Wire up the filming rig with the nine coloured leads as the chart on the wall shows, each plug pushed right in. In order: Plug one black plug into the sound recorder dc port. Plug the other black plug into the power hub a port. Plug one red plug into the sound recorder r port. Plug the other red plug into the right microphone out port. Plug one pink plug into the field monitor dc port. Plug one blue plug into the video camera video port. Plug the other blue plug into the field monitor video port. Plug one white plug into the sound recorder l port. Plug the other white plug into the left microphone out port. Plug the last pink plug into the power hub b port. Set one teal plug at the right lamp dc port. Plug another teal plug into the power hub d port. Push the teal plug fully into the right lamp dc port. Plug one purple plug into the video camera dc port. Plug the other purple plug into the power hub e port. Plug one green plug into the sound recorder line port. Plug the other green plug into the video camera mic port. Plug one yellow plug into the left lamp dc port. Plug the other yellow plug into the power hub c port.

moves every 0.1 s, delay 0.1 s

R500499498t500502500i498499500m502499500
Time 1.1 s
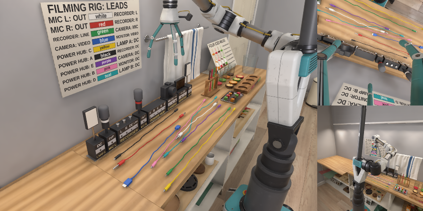C527 R511559491500600500429500429175t500404700i583548700m417548700e581525535

Rt500507500i493496501m507496501
Rt500525505i477487506m523487506
Rt500529506i475486506m525486506
Rt500529505i475486505m525486505
Rt500529502i475485502m525485502
Rt500525500i475485501m525485501
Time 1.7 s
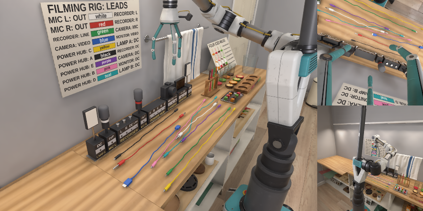C527 R511559491500600500429500429110t500440706i553531706m447531706e581525535

Rt500520498i475485499m525485499
Rt500514497i475486497m525486497
Rt500511496i476486495m524486495
Rt500511496i481489494m519489494
hold
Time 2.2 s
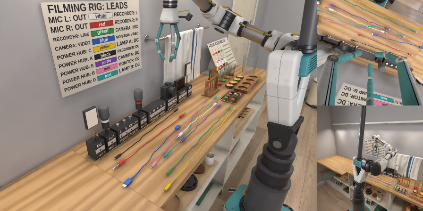C527 R511559491500600500429500429034t500468703i517509704m483509704e581525535

Rt500504498
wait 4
R500499497
hold
hold
hold
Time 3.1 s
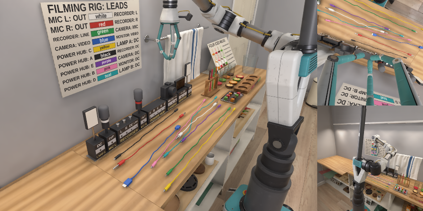C527 R511559490500600500429500429013t500476699i506503700m494503700e581525535

hold
R501497498
R501492498e502494499
R501486498e503487497
R501479497e503481494
R501475497501500500500e504478493
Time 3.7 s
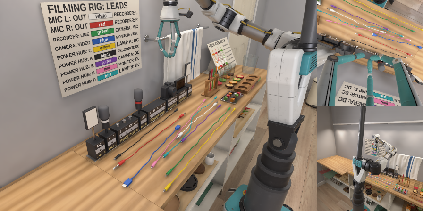C527 R511554490500600500429500429013t500476699i506503700m494503700e582521534

R500470498e504474492
R500468498e504472493
R500469499e504472493
R500471499e504473494
R500475499e503476496
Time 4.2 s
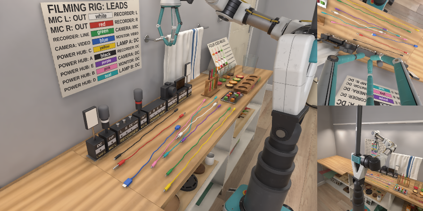C527 R511541490500600500429500429013t500476699i506503700m494503700e583508530

R500474499e503476496
R499473499e503475496
R500472498e503474496
R500474498e502475497
R500473498e502474497
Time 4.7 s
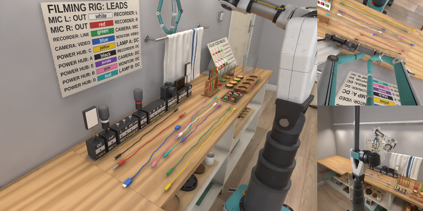C527 R511529490500600500429500429013t500476699i506503700m494503700e585496528

R499474499e502474497
R499473499e501474497
R500473499e501475498
R500474498e501475499
R500473498e501475499
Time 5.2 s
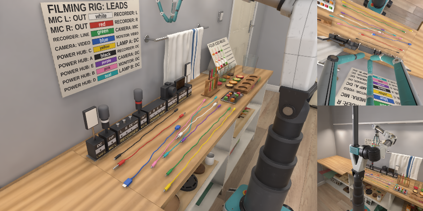C527 R511517490500600500429500429013t500476699i506503700m494503700e585484527

R500473498e501475499
R500475498e501475499
R500480498e501479501
R500485499e501484501
Re500491501
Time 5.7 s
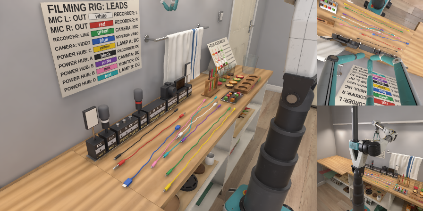C527 R511507490500600500429500429013t500476699i506503700m494503700e586475527

hold
hold
hold
B500501500
B498507502
B495518506
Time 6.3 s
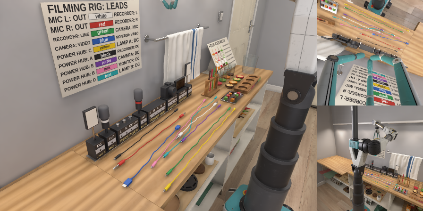C527 R511506491500600500429500429013t500476699i506503700m494503700e586472527

R498499494500500500500 B492530509
R494499490 B490540512
B488548515
B486554517
B484559519
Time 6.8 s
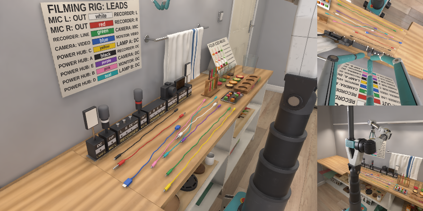C527 R497506467500600500432500426013t500476699i506503700m494503700e567472501

B483561520
B483562520
B483561520
B484559519
B485554518
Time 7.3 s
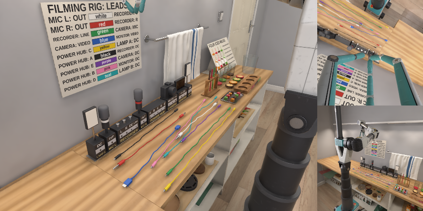C527 R478506426500600500438500421013t500476699i506503700m494503700e546472468

B487547515
B490538512
B493529509
B495518506
B498508503
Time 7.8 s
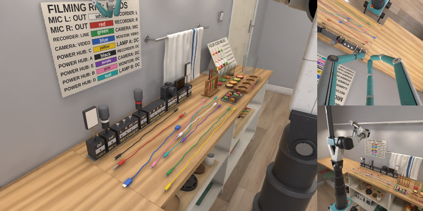C527 R466506399500600501442501419013t500476699i506503700m494503700e536472449

hold
hold
hold
hold
hold
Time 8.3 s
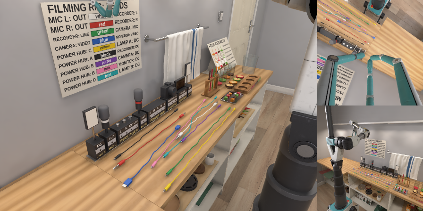C527 R467506400500600500442500418013t500476699i506503700m494503700e535472448

hold
hold
hold
hold
hold
R500501501
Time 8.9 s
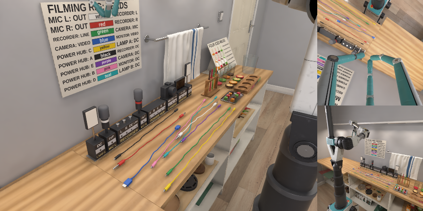C527 R467506399500600500442500418013t500476699i506503700m494503700e535472448

R499505507500501501500
R497511517500502502500
R496519528500502504500
R496527539501503505500
R498535548501503505500
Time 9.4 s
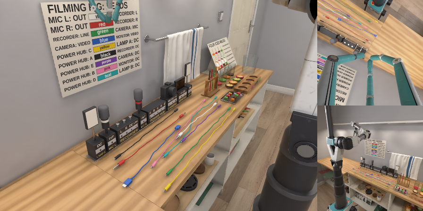C527 R465511407497600500441498420013t500476699i506503700m494503700e537475452

R501542555502504506500
R505549560503504506500
R511556563503504506500
R518562564504503506500
R525565562504502505500
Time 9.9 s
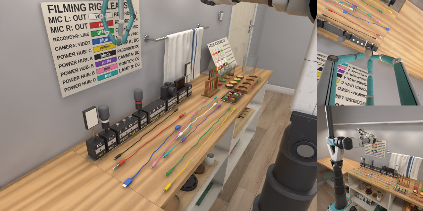C527 R467536437487599504436495423013t500476699i506503700m494503700e553495476

R533566558505501505500
R539566552505499504500
R545564544505498503500
R548559536505498502500
R549553529505498501500
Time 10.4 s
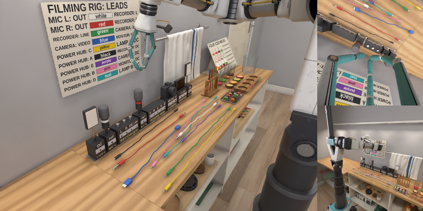C527 R483563460481598511437496423013t500476699i506503700m494503700e575510489

R548547521504497501500
R545539515503497500500
R540531510502497500500
R533523506502497500500
R525517502
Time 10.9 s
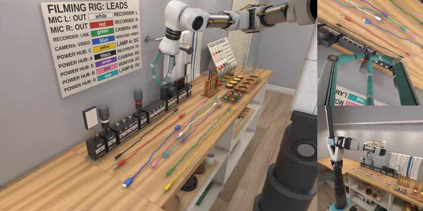C527 R504583469479597515441499420013t500476699i506503700m494503700e603520495

R516510500
R507504499
hold
hold
hold
hold
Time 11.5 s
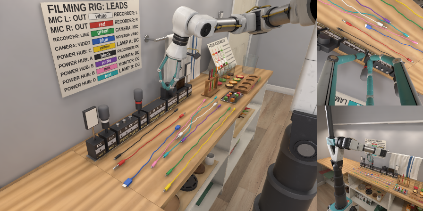C527 R508586470479597515441500419013t500476699i506503700m494503700e607521496

hold
hold
R499498498
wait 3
R496503495500495499500
R491508489499489498500
R480518480498479497500
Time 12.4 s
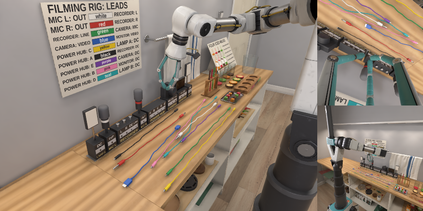C527 R507587469479597514444500417013t500476699i506503700m494503700e605522495

R471526473498471496500e473507494
R463534465498463494500e460509490
R459537461499459494500e451510485
R457539458500457493500
R456539458501456494500
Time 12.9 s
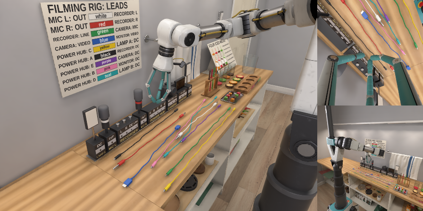C527 R493601455484599501492500400013t500476699i506503700m494503700e585526489

R455539457501456494500
R456539458502456494500
R456539457503457495500
R458538458504459495500
R462535461504465497500
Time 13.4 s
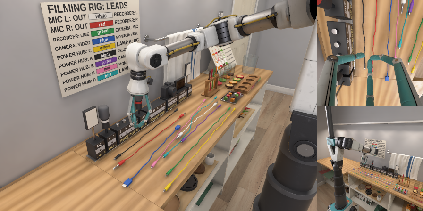C527 R475618437495600496552499415013t500476699i506503700m494503700e562530476

R468529467504472498500
R476522475503481499500
R484515483502489500500
R492508490501495501500
hold
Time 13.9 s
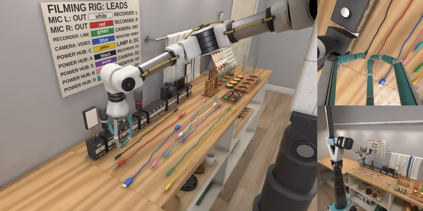C527 R461631424501600500582499442013t500476699i506503700m494503700e544534456

hold
hold
R500499499
hold
R500502499
R500507499
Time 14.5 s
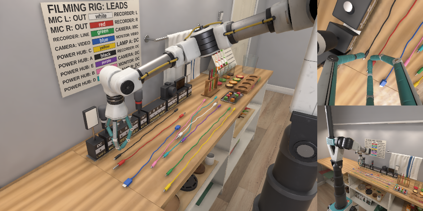C527 R461632423500600500583500444013t500476699i506503700m494503700e544535455

R499514499500499500500
R499521499
R499523500e496508488
R500521499
R500516499
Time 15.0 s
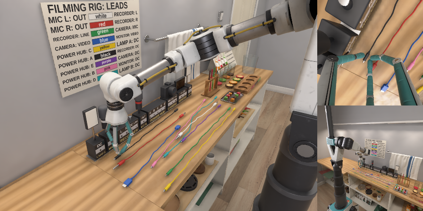C527 R460640423500600500583500444013t500476699i506503700m494503700e543538451

R501512499
R500508501t500498501
Rt500496501
Rt500494501
Rt500494500i499500500m501500500
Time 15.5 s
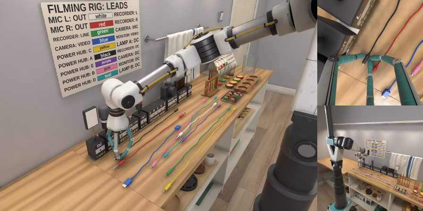C527 R460644423498600500583502445012t500477700i506503699m494503700e543540450

Rt500494500
Ri498500500m502500500
Rt500505500i496498500m504498500
hold
Rt500505500
Rt500505500i497498500m503498500
Rt500501500i498499500m502499500
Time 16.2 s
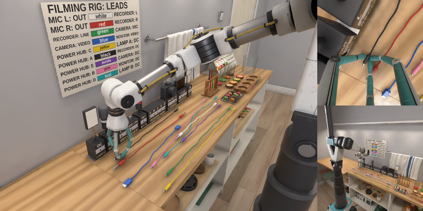C527 R460644423499600500583501444008t500481700i505503700m495503700e543540449

Rt500506498i491495496m509494496
Rt500512495i484490492m517490492
Rt500516494i479487489m522487489
hold
Rt500513496i481488491m520488491
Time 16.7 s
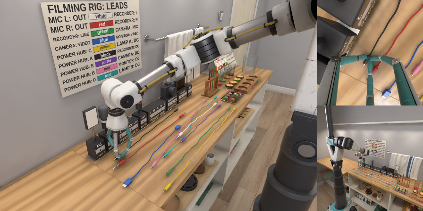C527 R460644423499600500583501444004t500485698i504503699m496503699e543540449

Rt500507498i487492494m513492494
Rt500504499i491495496m509495496
R501501501
R501498501
R501490501t500506498i490494496m510494496
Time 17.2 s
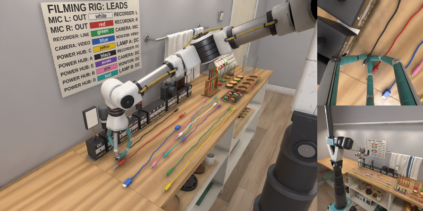C527 R460644423499600500583501445005t500483699i504502699m496502699e543540450

R501479501t500507498i488493495m512493495
R501472500t500508498
R501473499
R501480498
hold
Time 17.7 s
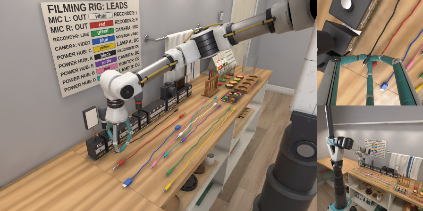C527 R460634424499600500583500444005t500483699i504502699m496502699e544535454

R500495498500500499500i487493494m513493494
Rt500509497i486492494m515492494
Rt500511497i484491493m516491493
Rt500512496i483491492m517491492
Rm517490492
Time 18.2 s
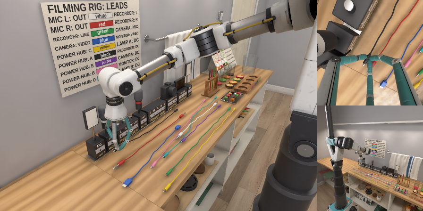C527 R460633423500600500583500444004t500483699i504502699m496502699e543535454

Ri483491492
R501500499
hold
hold
hold
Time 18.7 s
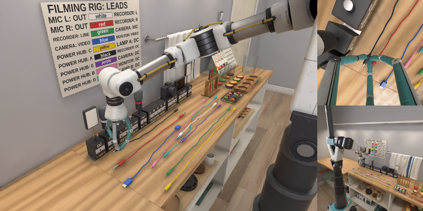C527 R460634423500600500583500444004t500484698i504502699m496502699e543535454

R504493501500503501500
R509486504499506501500
R514477508498511502500
R518474510498516502500
R518478512497526503500
R517487514495534505500e529502529
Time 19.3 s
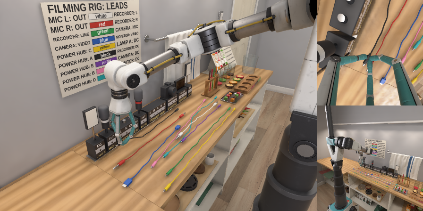C527 R465626427497600498573501432004t500484698i504502699m496502699e551533464

R515496516495541507500
R514501516496545508500
R514502516497546508500
R513502515498547509500
R513503514499547509500
